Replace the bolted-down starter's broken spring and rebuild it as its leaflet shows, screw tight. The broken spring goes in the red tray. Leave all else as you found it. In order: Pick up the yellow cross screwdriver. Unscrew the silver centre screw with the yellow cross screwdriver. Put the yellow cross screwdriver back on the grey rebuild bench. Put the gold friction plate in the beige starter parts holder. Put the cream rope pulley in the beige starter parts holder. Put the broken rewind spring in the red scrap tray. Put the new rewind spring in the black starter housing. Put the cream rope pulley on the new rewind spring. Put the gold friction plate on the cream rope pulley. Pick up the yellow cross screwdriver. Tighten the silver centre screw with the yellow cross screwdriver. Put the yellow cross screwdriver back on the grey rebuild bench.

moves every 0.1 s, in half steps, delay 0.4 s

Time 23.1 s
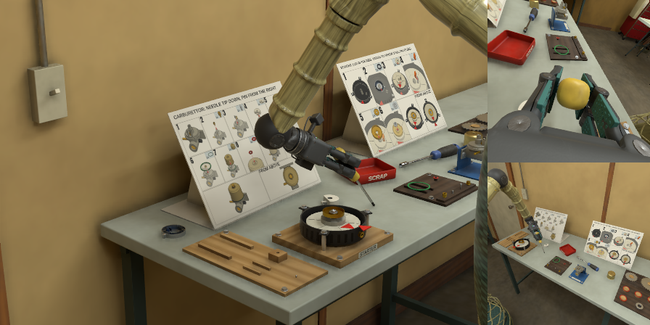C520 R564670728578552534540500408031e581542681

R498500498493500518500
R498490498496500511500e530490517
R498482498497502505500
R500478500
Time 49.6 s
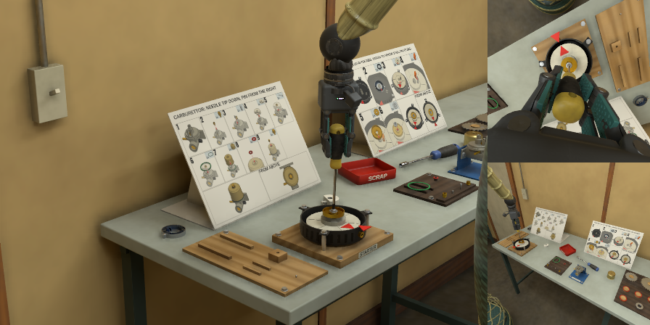C520 R552644685500600500400500490031e624495651

R501510506498388500500
R499510504498388500500
R498510502500388500500e545550597
R499510504498386498500
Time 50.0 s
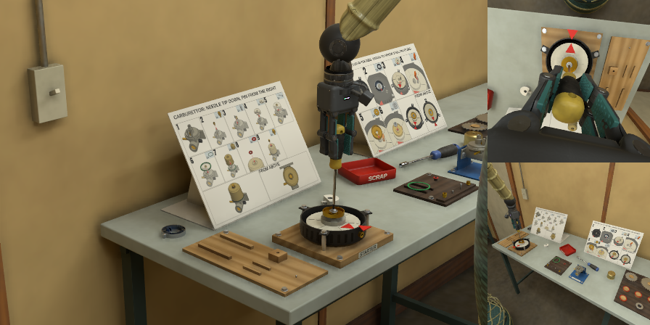C520 R552644685501600501424501435031e631497663

R499508504498386498500
R497508505498388500500
R496508501498388500500e531562578
R496508501500388500500e528564574
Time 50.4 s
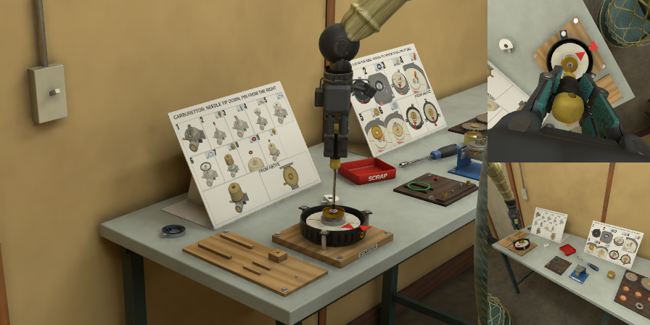C520 R552644685501600502497502400031e641505682

R496508501500388500500e523564567
R496508501498386500500
R496508499498386500500
R498508498498388500500e515556548
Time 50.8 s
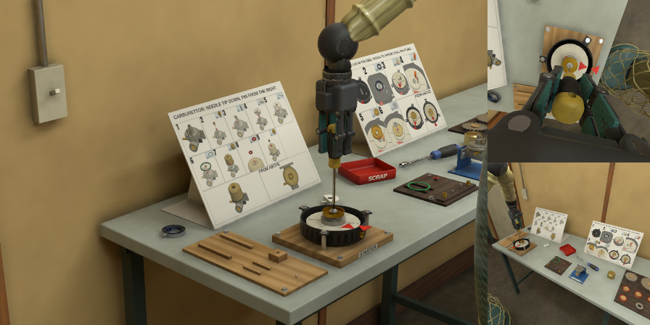C520 R551644686501600501573500431031e649517700

R499508496498388500500e515558546
R500508498498388500500e514556542
R502508498498388498500e511552537
R502508498500390498500e508548533
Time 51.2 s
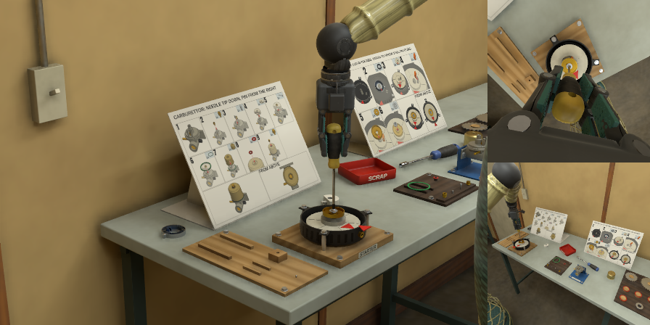C520 R551644686501600501600499508031e653528711

R502508498500392498500e505544528
R502508498500392498500e505540526
R502508498500410498500e502534520
R502508500500450498500
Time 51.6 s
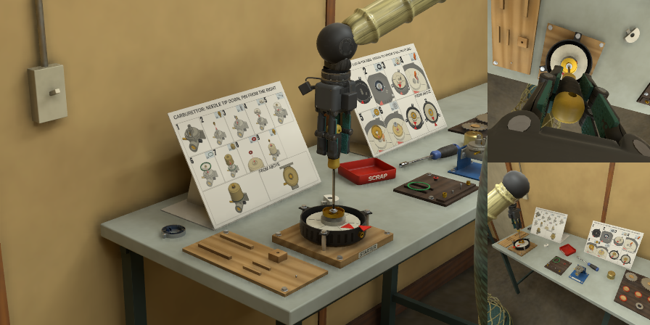C520 R551644685500600501561500579031e656539720

hold
hold
R500498498
R500490498502506500500
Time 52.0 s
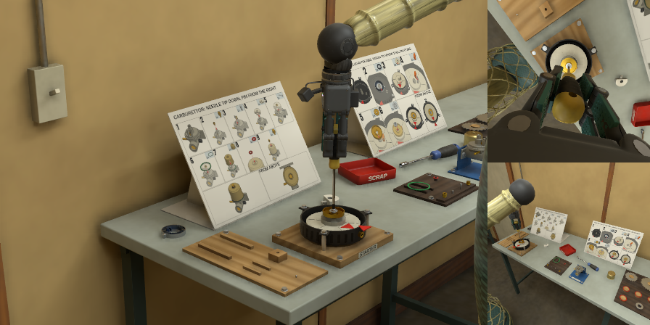C520 R551644684500600500497500600031e657547725

R498488500500544500500
R498492500500584500500e495470483
R498496502500604500500e494466479
R499500504500608500500
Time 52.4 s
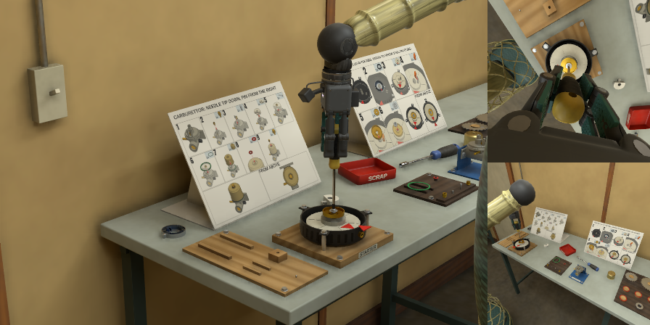C520 R551644684500600500495500600031e658548725

R501498504500610500500
R500498502500610500500e492456469
R500498502502610502500
R502500502502610500500e491454463
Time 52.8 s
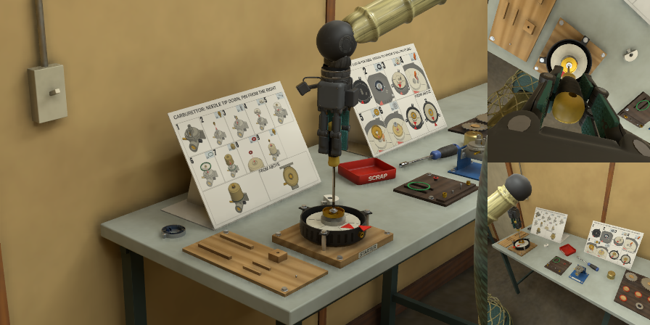C520 R550642685500600500554500584031e657542722

R504498501500612500500
R504498499500614502500
R504498499500616502500e482442446
R504498497500616500500
